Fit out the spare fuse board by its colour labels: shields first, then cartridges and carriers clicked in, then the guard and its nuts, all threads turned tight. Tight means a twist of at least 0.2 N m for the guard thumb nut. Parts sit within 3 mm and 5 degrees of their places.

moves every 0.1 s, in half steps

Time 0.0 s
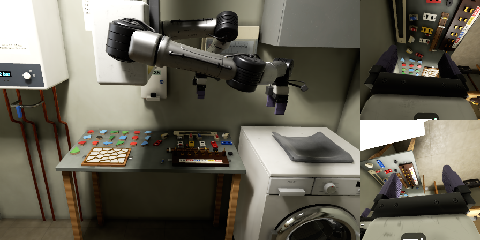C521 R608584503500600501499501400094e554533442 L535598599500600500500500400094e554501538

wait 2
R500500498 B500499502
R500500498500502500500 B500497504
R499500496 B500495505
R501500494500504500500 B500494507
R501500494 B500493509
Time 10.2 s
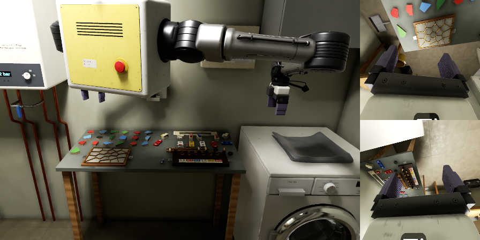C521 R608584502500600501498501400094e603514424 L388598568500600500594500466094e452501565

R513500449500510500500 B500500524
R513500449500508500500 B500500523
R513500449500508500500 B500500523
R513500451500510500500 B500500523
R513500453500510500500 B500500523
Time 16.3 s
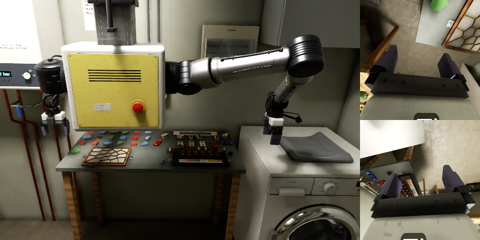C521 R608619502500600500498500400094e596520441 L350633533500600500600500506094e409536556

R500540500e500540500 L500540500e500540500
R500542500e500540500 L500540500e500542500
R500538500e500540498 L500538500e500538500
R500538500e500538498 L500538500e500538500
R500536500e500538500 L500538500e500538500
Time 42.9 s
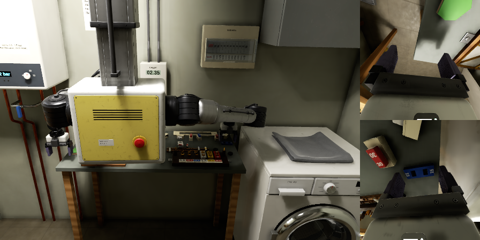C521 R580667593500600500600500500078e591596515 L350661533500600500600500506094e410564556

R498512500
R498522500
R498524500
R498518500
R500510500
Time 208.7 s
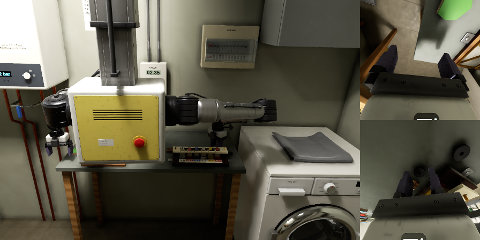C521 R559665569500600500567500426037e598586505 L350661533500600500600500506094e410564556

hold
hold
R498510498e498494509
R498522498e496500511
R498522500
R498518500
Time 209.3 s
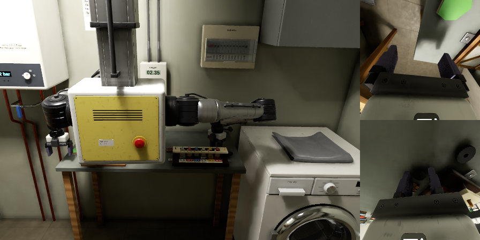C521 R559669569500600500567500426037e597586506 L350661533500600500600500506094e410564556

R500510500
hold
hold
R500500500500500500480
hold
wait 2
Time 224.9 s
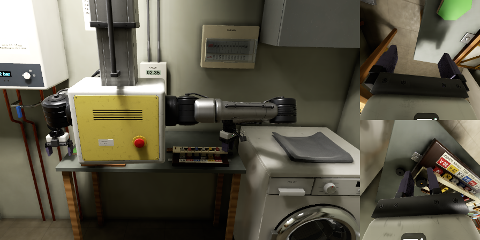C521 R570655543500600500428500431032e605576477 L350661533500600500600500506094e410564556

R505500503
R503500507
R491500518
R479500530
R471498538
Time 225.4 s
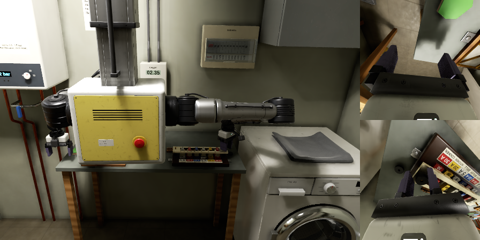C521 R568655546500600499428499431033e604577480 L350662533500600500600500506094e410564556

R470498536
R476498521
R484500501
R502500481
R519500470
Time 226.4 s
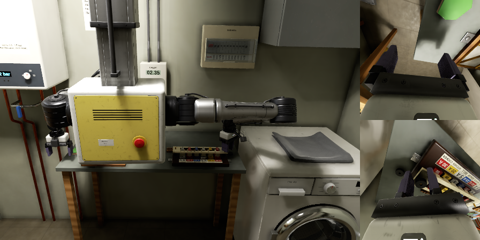C521 R570655543500600500428500431032e605576477 L350661533500600500600500506094e410564556

R501500504
hold
hold
R503500504
R503500507
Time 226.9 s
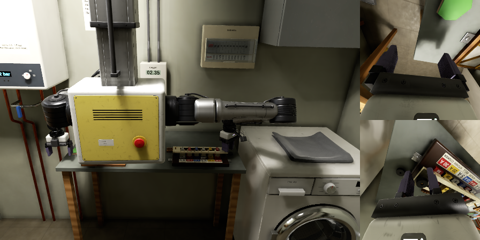C521 R570655543500600500428500431032e605576477 L350661533500600500600500506094e410564556

R493498518
R479498528
R471498538
R469498539
R476498521
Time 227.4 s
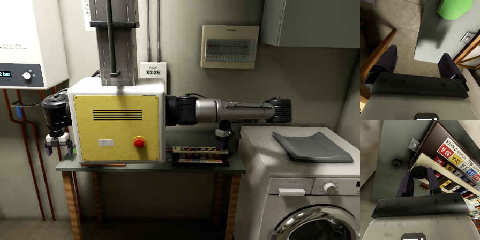C521 R564655549500600499428499431032e604578484 L350661533500600500600500506094e410564556

R484500501
R502500481
R521500470
R530500466
R528502468
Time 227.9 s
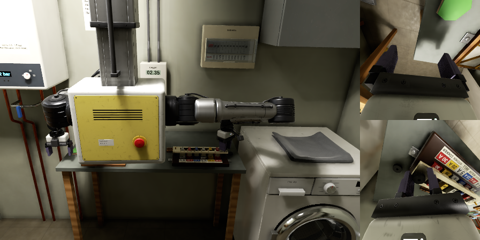C521 R567655545500600500428500431032e605577480 L350661533500600500600500506094e410564556

R521500482
R511500496
R505500503
hold
hold
hold
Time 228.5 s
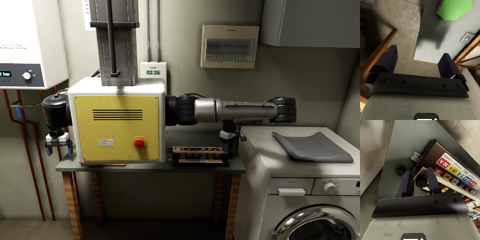C521 R570655543500600500428500431032e605576477 L350661533500600500600500506094e410564556

R489500514
R478500525500500500485
R481498520
hold
R500500500
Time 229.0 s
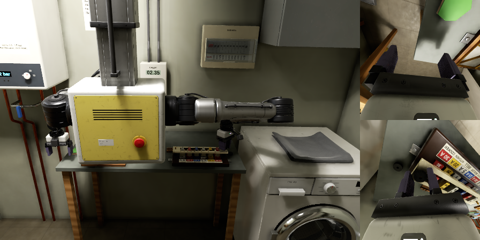C521 R567655546500600500428500431029e604577481 L350661533500600500600500506094e410564556

hold
hold
R502502500500508498500
R502502500500542498500
R502502500500580500500
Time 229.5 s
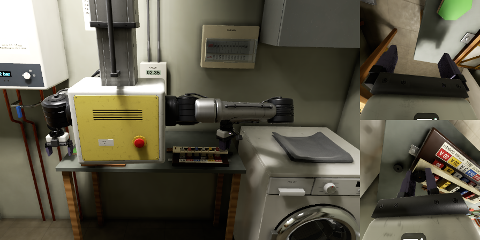C521 R567655546500600499420500440026e604577481 L350661533500600500600500506094e410564556

R500502502502600500500
R500502502502598498500
R500500500500564498500
R502500500500526500500
hold
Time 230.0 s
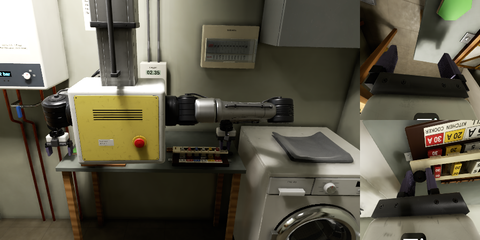C521 R567655546500600500400500498027e604577481 L350661533500600500600500506094e410564556

hold
R500500500500526500500
R500500500500552500500
R500500500500562500500
R500500500500558500500
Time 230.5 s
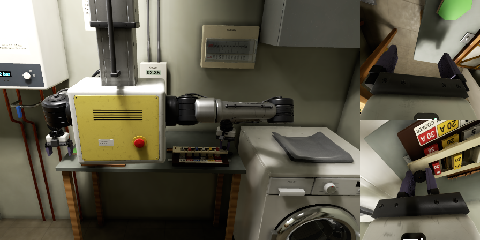C521 R567655546500600500404500526026e604577481 L350661533500600500600500506094e410564556

R500500500500540500500
hold
hold
hold
R500500500500502500510
R500500500500502500509
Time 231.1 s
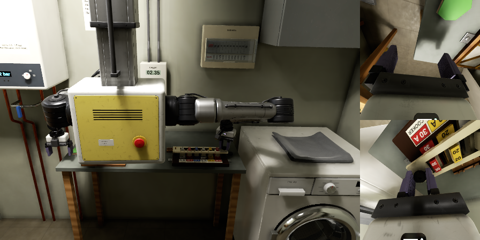C521 R567655546500600500409500542026e604577481 L350661533500600500600500506094e410564556

hold
hold
hold
hold
R503490504
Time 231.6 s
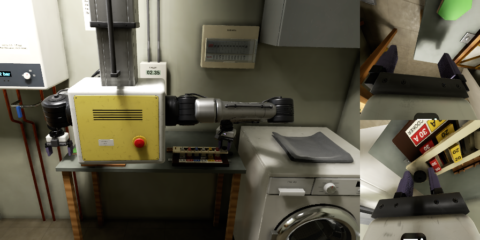C521 R567655546500600500410500543035e604577481 L350661533500600500600500506094e410564556

R510468510500502500500
R530468527500506500503
R555490553500512500500
R558526558500514500500
R541558543
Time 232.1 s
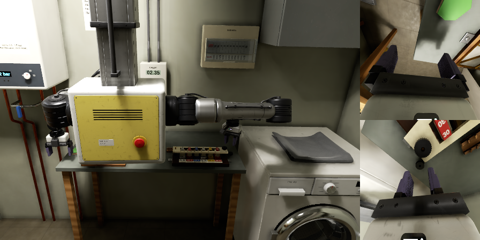C521 R577654557500600500413500550038e604578484 L350661533500600500600500506094e410564556

R522570520500504498500
R509562506
R502540502
R500518500
R500504500
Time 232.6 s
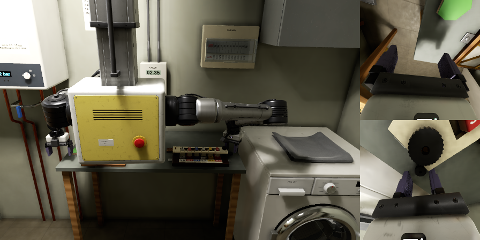C521 R579665559500600500414501551038e603582490 L350661533500600500600500506094e410564556

hold
hold
R498512500
R496522499
R496524499
R498520500
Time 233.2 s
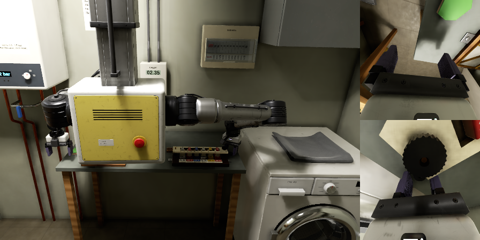C521 R578669559500600500414501551038e602583491 L350661533500600500600500506094e410564556

hold
hold
hold
R500500500502500500478
hold
hold
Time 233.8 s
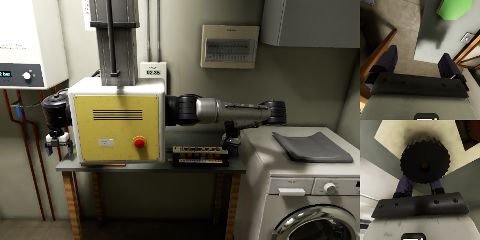C521 R578670559501600500414500551038e602584492 L350661533500600500600500506094e410564556

hold
hold
hold
hold
hold
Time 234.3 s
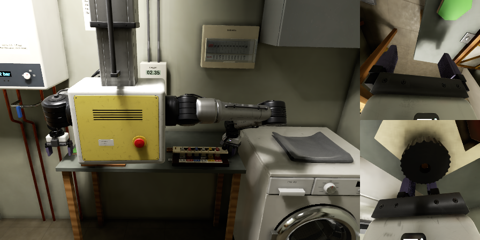C521 R578670559501600500414500551026e602584492 L350661533500600500600500506094e410564556

R500484500
R498458500
R487432498498494500500
R468414494498486500500
R446412492500478502500
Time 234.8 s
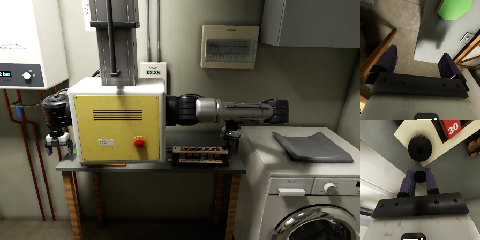C521 R575657558501600500412501547026e603580488 L350661533500600500600500506094e410564556

R429426489500470502500
R416444488498464500500
R410462487498460500500
R410478487500462500500
R409490485500462500500e492508542
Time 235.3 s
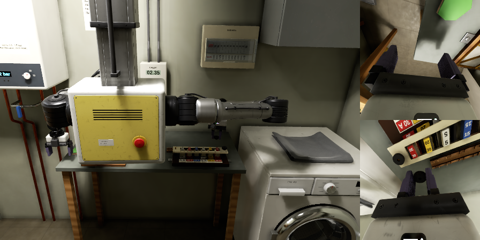C521 R553643554501600500401500516026e603580491 L350661533500600500600500506094e410564556

R411498484500462500500e487506551
R412498486500462502500e484512554
R410500487498462500500
R410500487498462500500
R410500487500462502500
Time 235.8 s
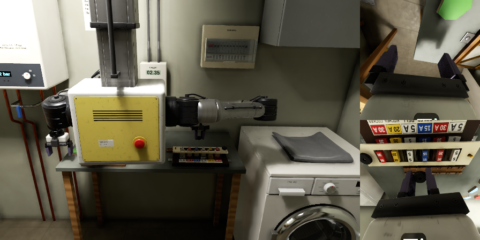C521 R529643550501600500402501480026e597584507 L350661533500600500600500506094e410564556

R412502486500462502500
R411502484500462500500
R410502487500462500500
R420512489500466500500
R437526490498472500500
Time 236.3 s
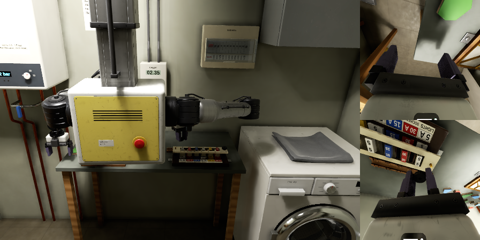C521 R506644547500600501415501448026e585591527 L350661533500600500600500506094e410565556

R458536492498482500500
R479536496500490500500
R494528499
hold
R502502500
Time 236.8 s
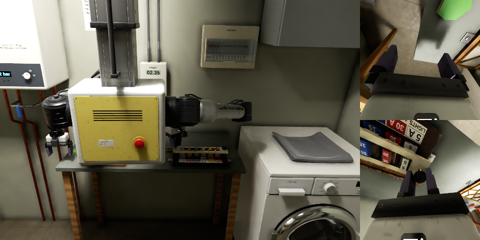C521 R500651545500600500420500440026e580597532 L350661533500600500600500506094e410565556

hold
hold
R500502500
R500504500
R500506500
R500508500
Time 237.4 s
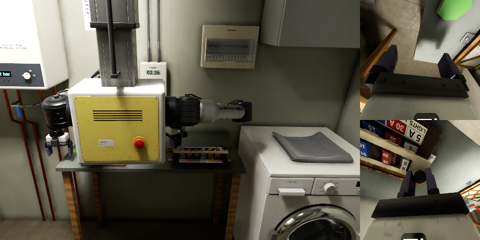C521 R500652545500600500420500440026e580597531 L350661533500600500600500506094e410564556

R500510500e496496503
R500510500e496496503
R500508500e498502500
R500506500
hold
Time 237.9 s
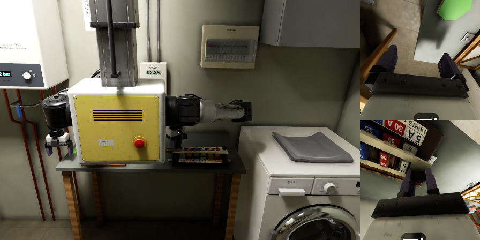C521 R500654545500600500420500440026e580597532 L350662533500600500600500506094e410565556

hold
R500502500500546500500
R500502500500590500500
R500502500500610500500
R500502500500612500500e501512494
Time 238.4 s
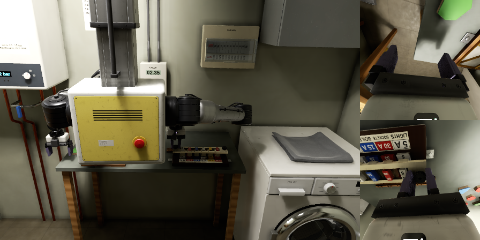C521 R500654545500600499400500499026e580600530 L350661533500600500600500506094e410564556

R500502500500612500500
R500502500500610500500
R502502500500610500500
R502502500500610500500
R502502500500610498500e499514494
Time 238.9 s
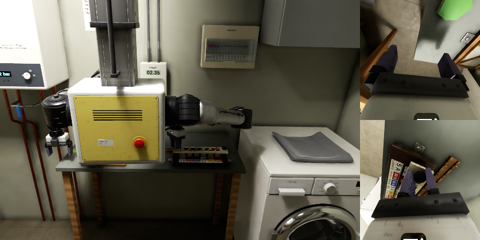C521 R500654545499600499447500585026e580604528 L350661533500600500600500506094e410564556

R502502500500604498510
R502502500500566500506
R502502500500526500500
hold
hold
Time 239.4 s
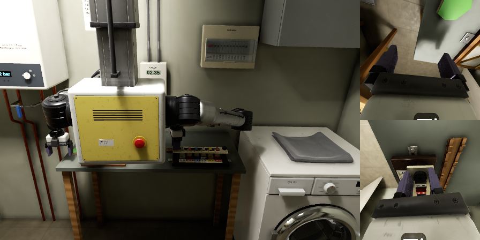C521 R500654545499600500485500599034e580606527 L350661533500600500600500506094e410564556

hold
hold
hold
R481498498
R466496494
R472498491
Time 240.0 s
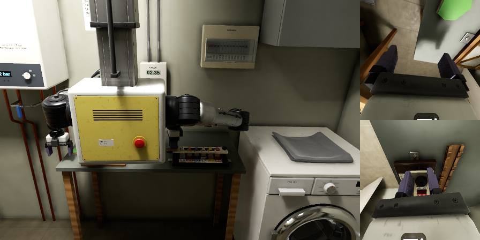C521 R497654545499600500485500599032e577608529 L350661533500600500600500506094e410564556

R494500491
R520502496
R537500501
R547500501
R545502503500500498500
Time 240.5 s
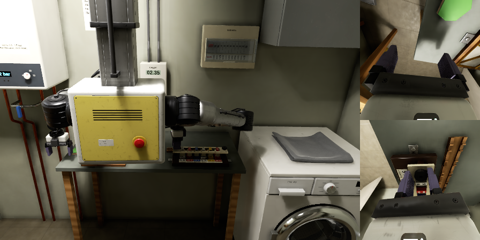C521 R502654545499600500485500599032e581606526 L349661534500600500600500506094e410564556

R528502509
R509502513
R483500509e485500519
R464498501
R456500496
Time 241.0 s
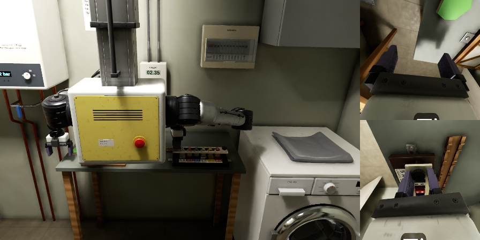C521 R500654546500600500485500599032e580605527 L350662533500600500600500506094e410564556

R458500496
R474500491
R493500485
R519500490
R536500499
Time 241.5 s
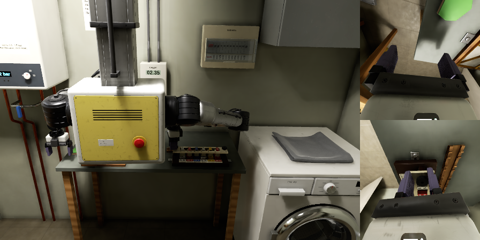C521 R498654544500600500485500599033e577608529 L349661533500600500600500506094e410564556

R545500501
R545500503
R528502509
R509502513
R481500508
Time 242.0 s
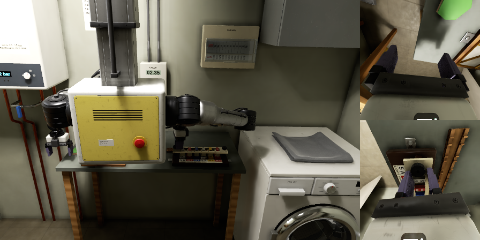C521 R505654546500600500485500599032e583605524 L350662533500600500600500506094e410564556

R464498501
R456500496e470514532
R458500496e469512530
R476500490e483508516
R495500487
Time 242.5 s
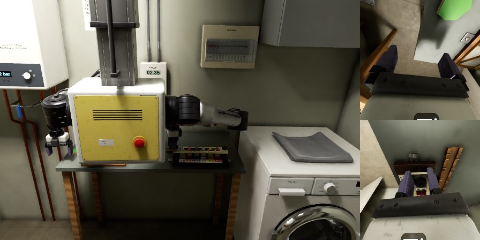C521 R496654545500600500485500599032e576608531 L349661533500600500600500506094e410564556

R519500490
R536500497
R545502501
R544502504
R528502507
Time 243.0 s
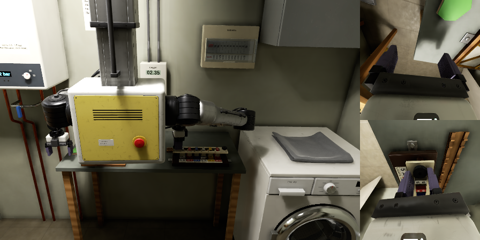C521 R504654545499600500485500599032e583605524 L350661533500600500600500506094e410564556

R509500513
R483500509
R464500501
R456500496
R456500496
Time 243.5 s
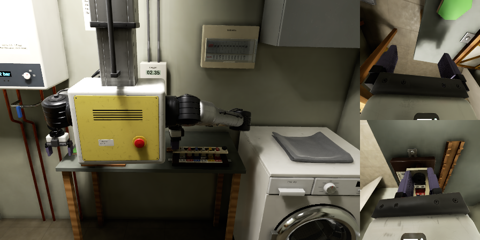C521 R498654546500600500485500599032e579607528 L350661533500600500600500506094e410564556

R474500491
R493500485
R519500490
R536500499e532478476
R545500501
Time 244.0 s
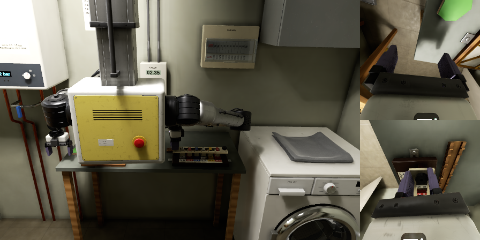C521 R499654545499600500485500599032e579607528 L349661533500600500600500506094e410564556

R545500501
R529500505
R511500506
hold
hold
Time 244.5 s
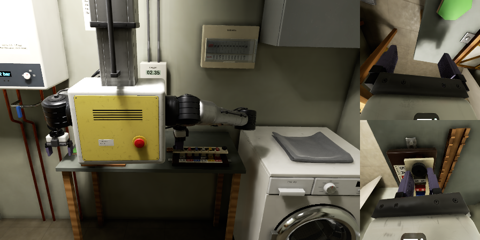C521 R505654546500600500485500599032e583604524 L350661533500600500600500506094e410564556

hold
hold
R501502504
R496502509
R480500504
R465498499
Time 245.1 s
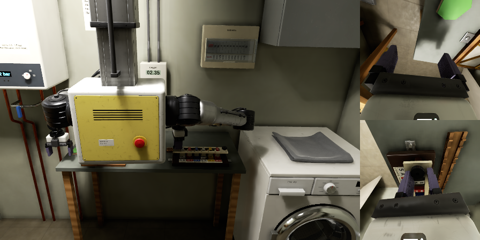C521 R503655547500600500485500599032e582605525 L350662533500600500600500506094e410564556

R456500496
R458500496
R474500491
R493500485
R519500490
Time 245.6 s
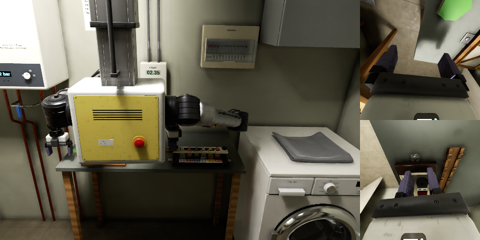C521 R496654544500600500485500599033e576609530 L349661533500600500600500506094e410564556

R536500499
R545500501
R544500504
R528500509
R509500513e503490504
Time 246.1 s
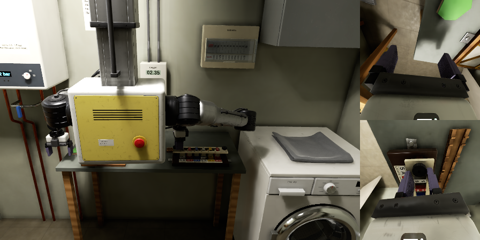C521 R505655546500600500485500599032e583605524 L350662533500600500600500506094e410564556

R483500509e485502519
R464500501e471512530
R455500497
R458500496
R476500490
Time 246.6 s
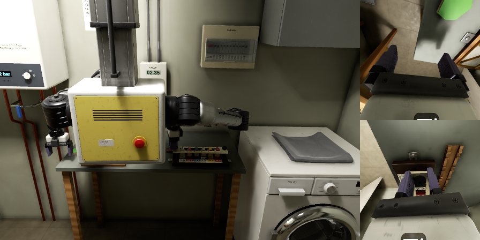C521 R497655546500600500485500599032e577607530 L350661533500600500600500506094e410564556

R495500485
R519500490
R535500499
R545500501
R545502503
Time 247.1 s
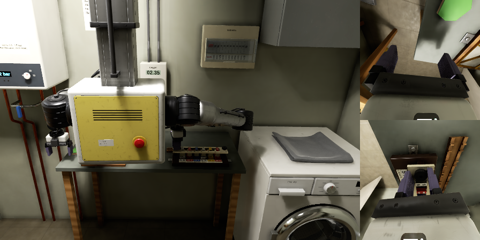C521 R502655545499600500485500599033e581606526 L349661534500600500600500506094e410564556

R528502507
R506502511
R481500510
R464498503
R456500496
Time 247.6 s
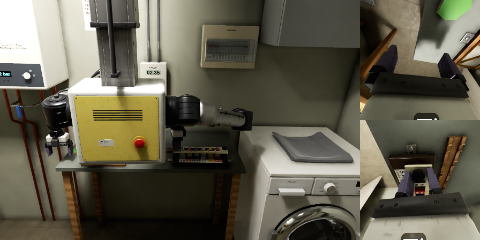C521 R500655546500600500485500599032e580606527 L350662533500600500600500506094e410564556

R458500494
R474500491
R493500487
R520500490e518486486
R536500499
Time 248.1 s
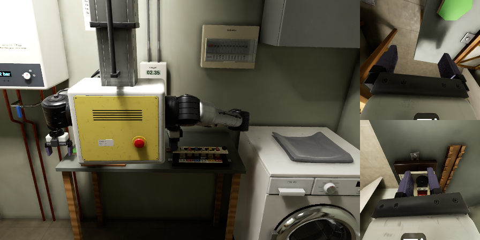C521 R498655544500600500485500599032e577608529 L349661533500600500600500506094e410564556

R545500501
R544500504
R528500509
R507502513
R481500510
